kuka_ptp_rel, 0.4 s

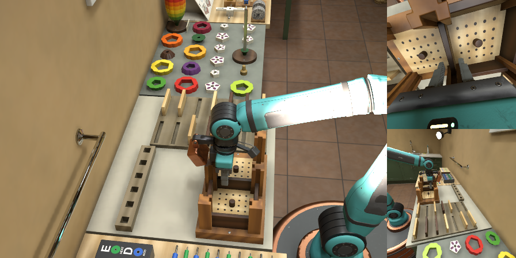R joints 21 -20 125 0 75 4, 423 -136 892, 0 0 -100, 41 91 0, 34. Camera 723 760 1928, -17 -73 -66, -96 27 -5

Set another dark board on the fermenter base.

PTP_REL {A1 7.14, A2 -1.70, A3 -7.63, A4 0.14, A5 9.04, A6 7.15}
GRIP(34.3)
